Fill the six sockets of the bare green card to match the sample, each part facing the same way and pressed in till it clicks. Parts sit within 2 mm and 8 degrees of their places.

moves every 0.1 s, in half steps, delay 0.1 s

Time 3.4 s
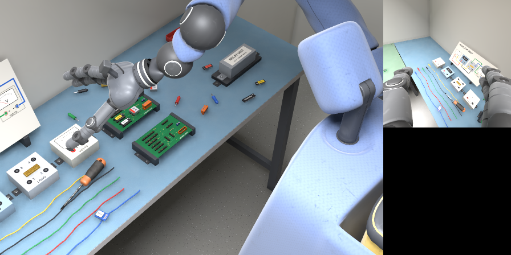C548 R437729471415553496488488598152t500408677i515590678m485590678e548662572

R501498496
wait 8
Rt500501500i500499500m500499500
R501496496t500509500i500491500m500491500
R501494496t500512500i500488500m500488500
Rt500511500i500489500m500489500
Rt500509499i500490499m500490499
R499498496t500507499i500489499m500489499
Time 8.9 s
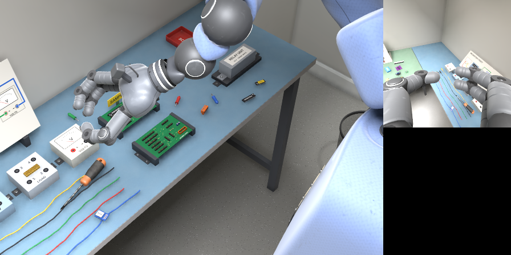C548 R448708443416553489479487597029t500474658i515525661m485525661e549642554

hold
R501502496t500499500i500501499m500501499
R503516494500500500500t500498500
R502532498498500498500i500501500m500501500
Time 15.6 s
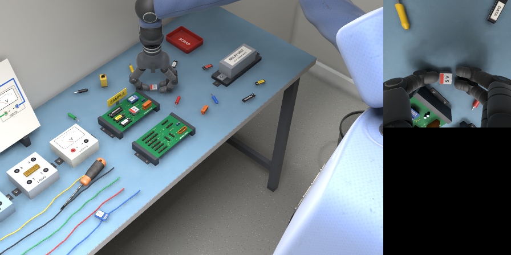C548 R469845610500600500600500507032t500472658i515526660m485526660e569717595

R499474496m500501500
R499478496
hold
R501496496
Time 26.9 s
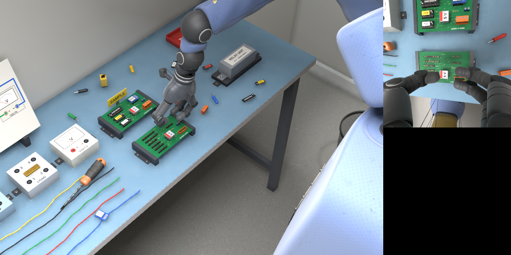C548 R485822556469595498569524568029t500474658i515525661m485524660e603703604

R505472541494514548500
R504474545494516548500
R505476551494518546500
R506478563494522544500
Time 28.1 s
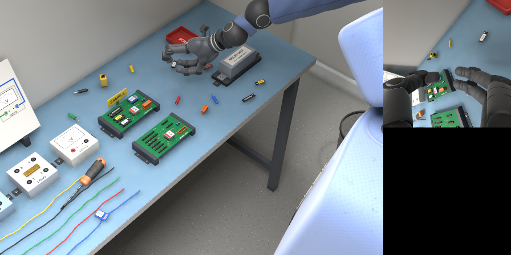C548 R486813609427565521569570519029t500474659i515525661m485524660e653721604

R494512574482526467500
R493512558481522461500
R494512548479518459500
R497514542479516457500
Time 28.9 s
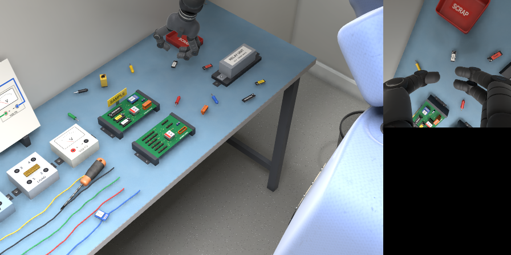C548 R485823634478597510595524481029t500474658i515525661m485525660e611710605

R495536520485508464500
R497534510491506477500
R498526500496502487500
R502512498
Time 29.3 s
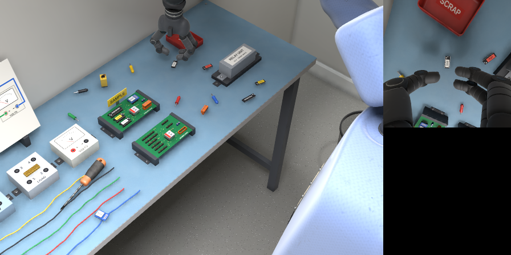C548 R485831638499600500597501474029t500474659i515525661m485525660e584712600

hold
hold
hold
hold
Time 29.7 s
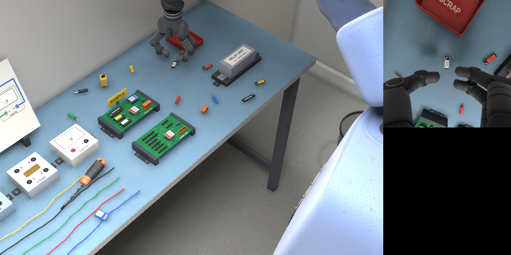C548 R485832638500600500597500475029t500474659i515525661m485525660e583713600

hold
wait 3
R502496496
hold
hold
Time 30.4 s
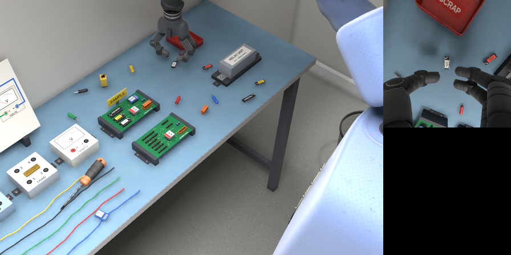C548 R485832638500600500597500475029t500474659i515525661m485525660e583713600

R500496498
hold
R500498498t500504500i500495499m500496500
R503512506t500505500i500494499m500495500
R504528513m500495500
R504538515t500500499i500499500m500499500
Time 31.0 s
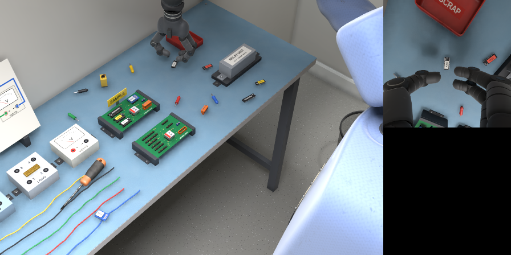C548 R485833639500600500597500475023t500477658i515522660m485522660e582713600

R502538512t500502499i500498499m500498499
R501522504t500499500i500499500m500499500
Rt500502499i500497499m500497499
Rt500501501i500500501m500500501
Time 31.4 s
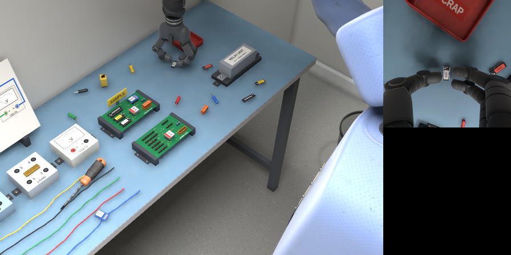C548 R486841642500600500597500475018t500479658i515519659m485519660e580718599

R501496496t500503500i500499500m500498500
R500506498t500500501i500501501m500501501
R500514498
R500510498m500501500
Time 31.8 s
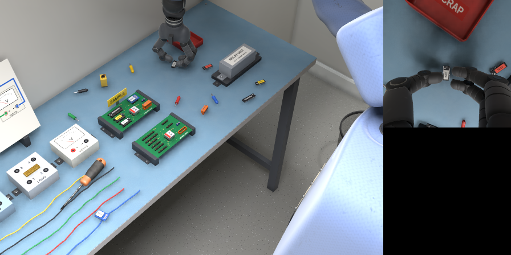C548 R486842642500600500597500475016t500480658i515518660m485518660e581719599

hold
hold
hold
Rt500505500i500495500m500495500
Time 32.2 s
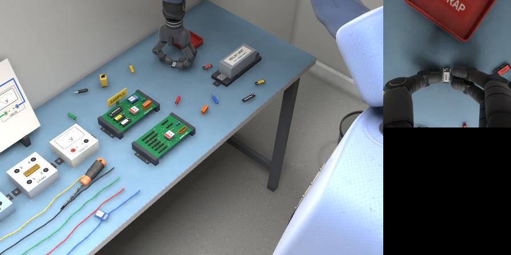C548 R486843642500600500597500475017t500479659i515519660m485519660e580719599

hold
Rt500505500i500495500m500495500
Rt500504500i500495500m500495500
Rt500503500i500495500m500495500
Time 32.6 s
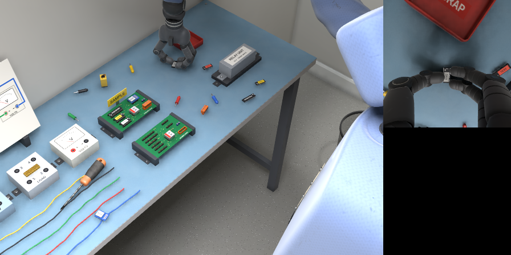C548 R486843642500600500597500475007t500484659i515514660m485514660e580720599

Rt500500499i500499499m500499499
Rt500503497i500497498m500497498
Rt500507495i500495496m500495496
R501494496t500508495i500494497m500494497
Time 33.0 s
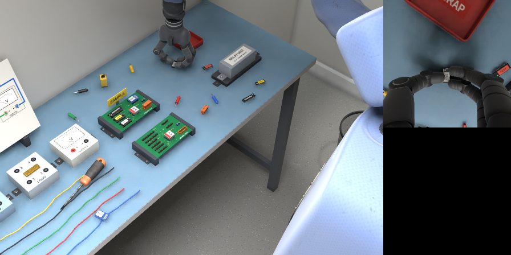C548 R486843642500600500597500475007t500484659i515513660m485513660e580719599

R501488496t500509495i500493496m500493496
R500478498m500493497
R500470498
R501472496
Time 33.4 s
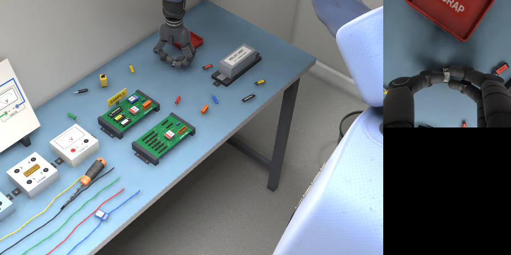C548 R486842642500600500597500475006t500484659i515513660m485513660e581718599

R501484496500502498500
hold
R500498498500500500500
hold
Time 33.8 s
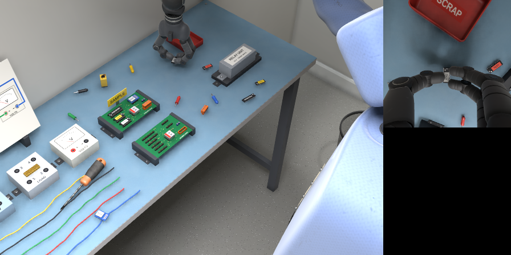C548 R486838642500600500597500474006t500484659i515513660m485513660e580717599

hold
R501480492502500502500
R501462490505500507500
R503448480510502519500
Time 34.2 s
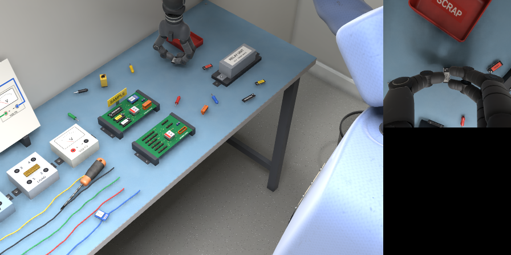C548 R486837642499600500597501474006t500484659i515513660m485513660e582716600

R506444471514504532500e623480528
R507448463517504539500e642492527
R504454456519504543500
R499462449516504546500
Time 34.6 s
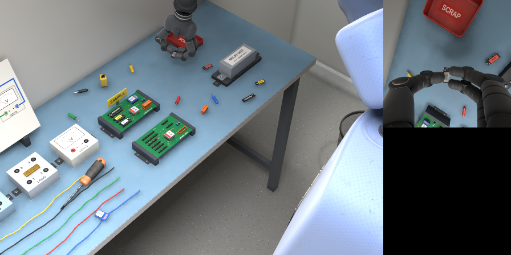C548 R486827637480597511594522473006t500484659i515513660m485513660e606712605

R501472444514504548500
R500470441510504550500
R503472434506504549500
R500472419502504549500
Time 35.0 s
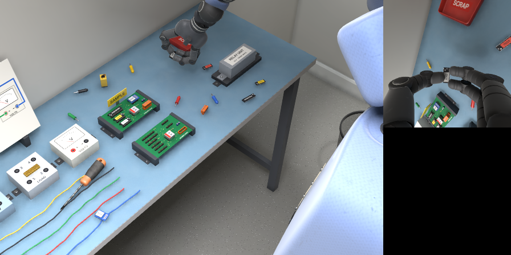C548 R485819626450584522580555474006t500484659i515513660m485513660e633717606

R500474405494504546500e592544488
R496476393485502536500e562528490
R493478384477500523500
R491482380470500512500
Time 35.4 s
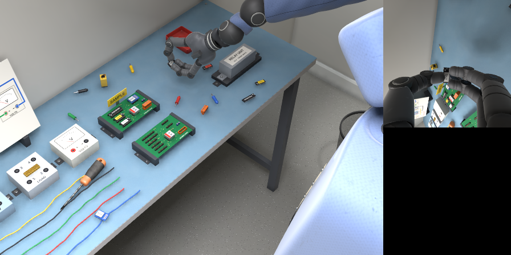C548 R485813607428566522559575469006t500484659i515513660m485513660e651725604

R492490378469500506500
R494498378469500502500
R491500380470500498500e471504504
R489504382469502488500e446488511
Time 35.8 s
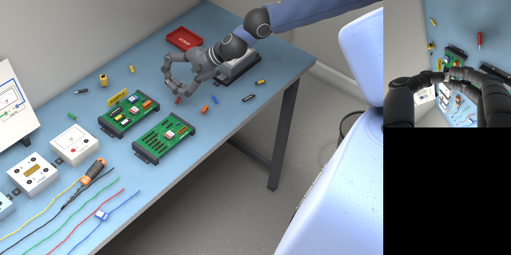C548 R483811578425565507554568451006t500484659i515513660m485513660e648727604

R488510388473502474500e414478513
R489510402481502463500e384462511
R489512418486504454500
R490514434492506451500
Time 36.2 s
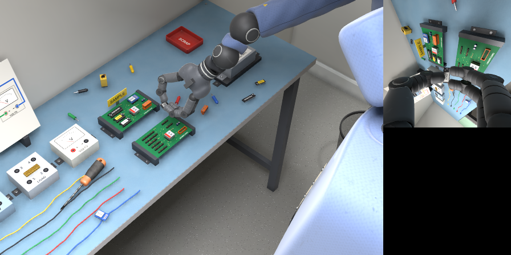C548 R481814558436577497563550440006t500484659i515513660m485513660e632722606

R489514442499506449500
R491516448502506450500e334466474
R492520451504506452500
R492528457508506455500
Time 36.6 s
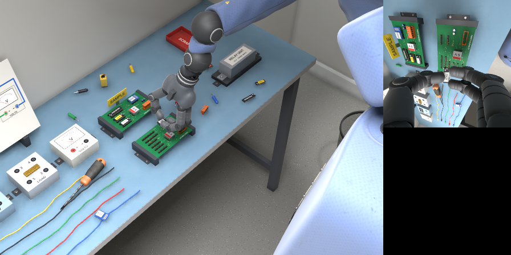C548 R480818545466594496573524436006t500484659i515513660m485513660e599713604

R491534461510504457500
R494536471508504467500e381478452
R498534484505502480500e424470464
R501524494503500490500e462474481
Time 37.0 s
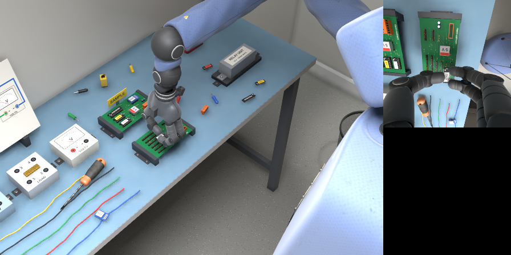C548 R479826537494600501575505434006t500484659i515513660m485513660e570709594

R502518498e481486489
R500514498e491496495
R498512498
R498510498
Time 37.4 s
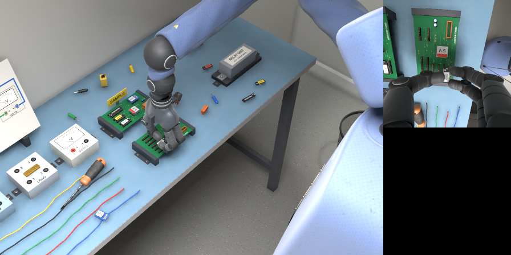C548 R479831537498600502575503434006t500484659i515513660m485513660e564704591

R500508498
R500504498
R500502498
R500502498
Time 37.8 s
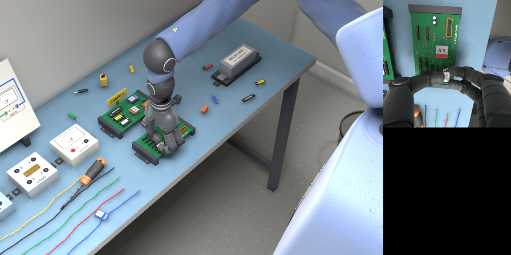C548 R479833537498600502575503434006t500484659i515513660m485513660e563706591

hold
hold
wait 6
R498500498
hold
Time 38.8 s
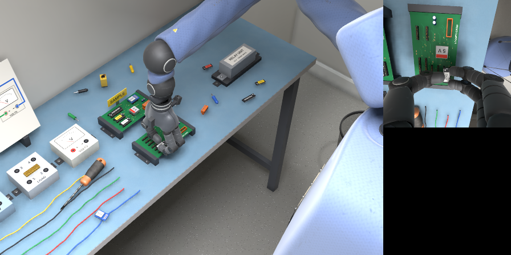C548 R479834537498600502575503434006t500484659i515513660m485513660e563706591

hold
hold
hold
R501498496502502502500
R499500494
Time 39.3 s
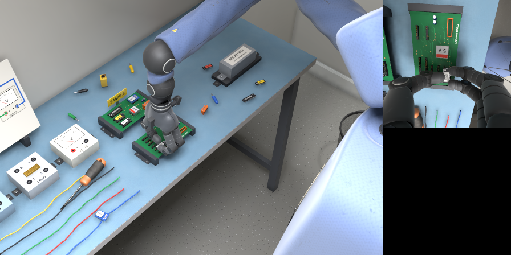C548 R479834537497600503574504433006t500484659i515513660m485513660e563707591

R501500496502500502500
R500502498
R500502498
R501504496i500494497m500493496
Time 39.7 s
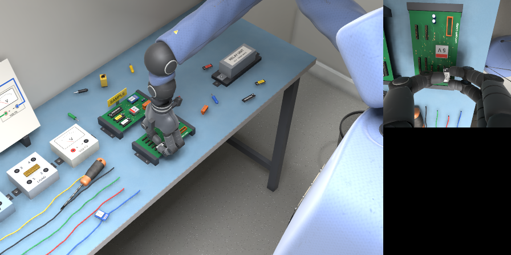C548 R479835537496600503574505433006t500484659i515513660m485513660e563707591

R501504496
R500506498
R500498498
hold
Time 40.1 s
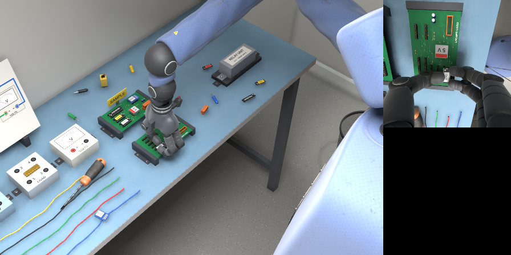C548 R479836537496600503574505433006t500484659i515513660m485513660e563708591

hold
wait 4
R500504498
R500508498
R500512498
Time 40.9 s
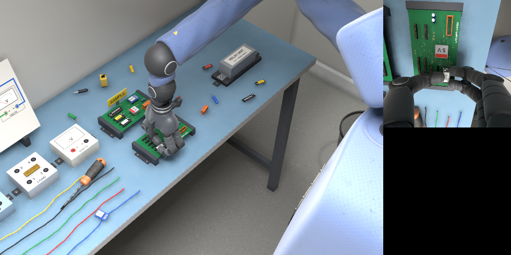C548 R479836537496600503574505433006t500484659i515513660m485513660e563708591

R500518498
R500522498i500492497
R500524498
R500522498
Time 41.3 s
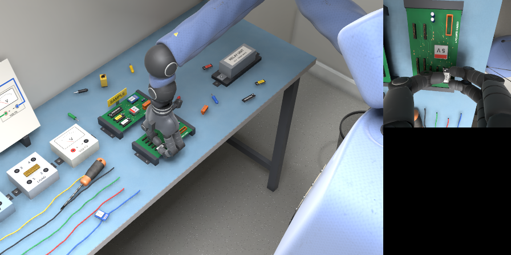C548 R479837537496600503574505433007t500484658i515513659m485513659e563709591

R500528498
R498532498
R498498498
hold
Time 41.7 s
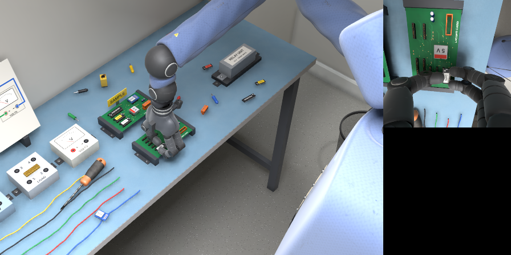C548 R479837536496600503574505433007t500483657i515513658m485513658e563709591

hold
hold
hold
hold
R498500498t500505497i500495498m500495498
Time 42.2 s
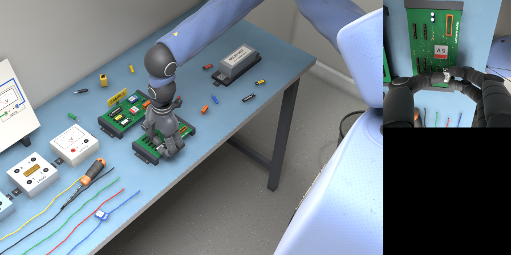C548 R479837537497600503574505433007t500484659i515513660m485513660e563709591

R498498498t500501500i500499500m500499500
Rt500499500i500501500m500501500
Rt500497500i500503500m500503500
Rt500495500i500504500m500504500
R501494496i500504500m500504500
R504478499499502504500i500504501m500504501
R508462503497506510500
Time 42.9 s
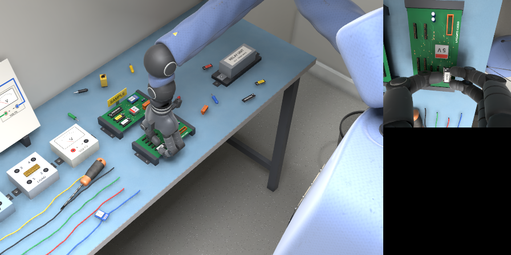C548 R479836536496600503574505433015t500480659i515517660m485517659e564708592

R517450508493516521500
R524448515490524531500
R530452520485528534500
R532462520483530536500e656526544
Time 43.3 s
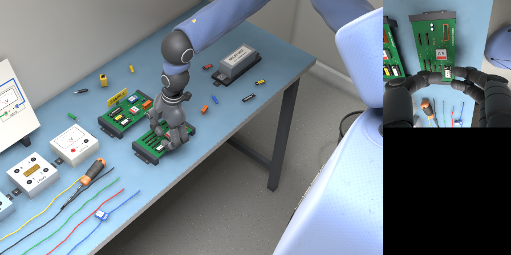C548 R481827539482598500565512425017t500479659i515518660m485519660e580707598

R530470520481532536500
R531474522479532534500
R533478524478532531500
R535480525476534531500
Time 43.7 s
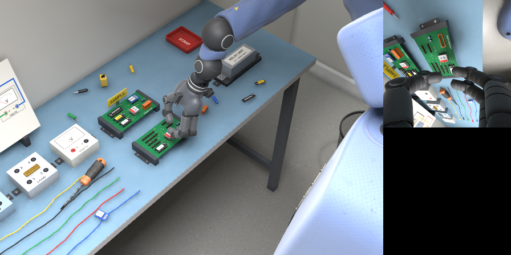C548 R487820544458590495542515411017t500479659i515519660m485519660e611714606

R537482527474534529500
R537484527472534527500
R537486527471536524500e633534483
R539486529471538520500
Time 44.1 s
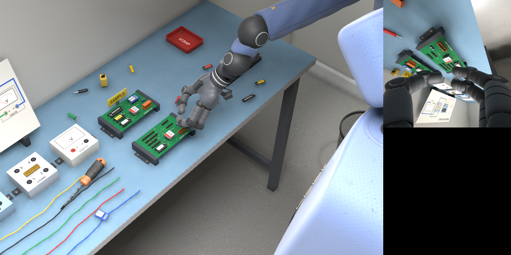C548 R495816550439579493516503401017t500479659i515519660m485519660e641723606

R541486529470538516500
R542488532470538512500
R542490534469538508500
R540490531469538504500
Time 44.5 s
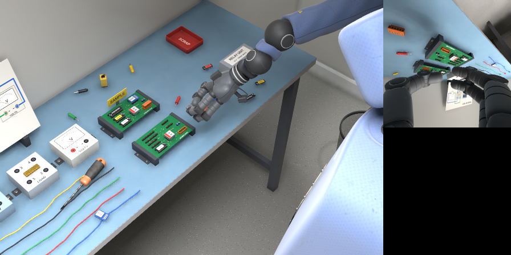C548 R504813558428569497484479404017t500479659i515519660m485519660e668728600

R540490531470538500500
R542492532470538500500
R542494534470540500500e557492479
R540496533469540502500e553490479
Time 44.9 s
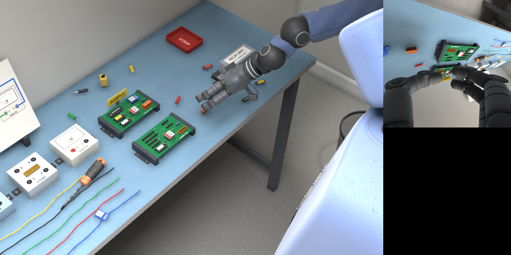C548 R512812565427568501461460417017t500479659i515519660m485519660e677728596

R540496531469538502500
R542498532469538502500
R542498532469540502500
R540500533469540502500
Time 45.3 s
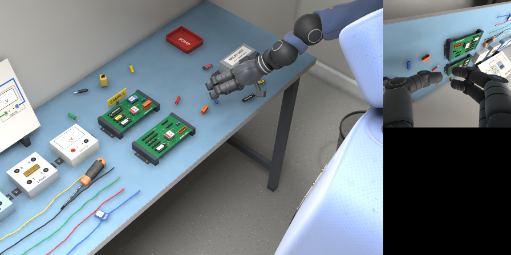C548 R522811574427568508439441447017t500479659i515519660m485519660e690726591

R540502533471540502500
R540504531471538502500
R540504531470540498500
R538504531471540494500
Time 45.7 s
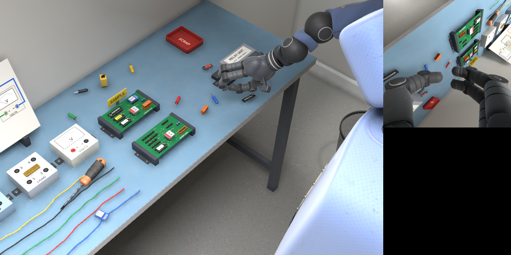C548 R530812581429569513430432478017t500479659i515519660m485519660e696726587

R534504531471538488500
R535506529472538484500
R531508528472536480500
R529508528475536477500
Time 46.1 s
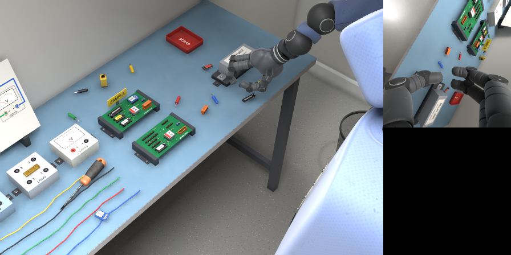C548 R538814588438577516424436514017t500479659i515519660m485519660e698725586

R527510526475536473500e448486530
R525512525478536471500
R523514523478534469500
R523516523478534467500
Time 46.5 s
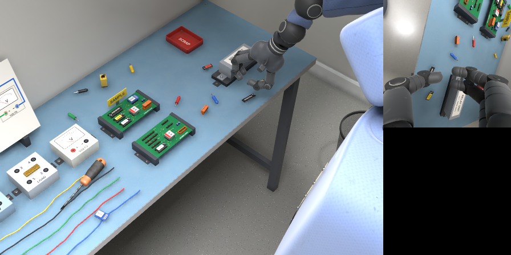C548 R545818594457589514423456545017t500479659i515519660m485519660e688722592

R521518523480534465500
R519526521483532463500
R516534516484528466500
R514538514486524468500
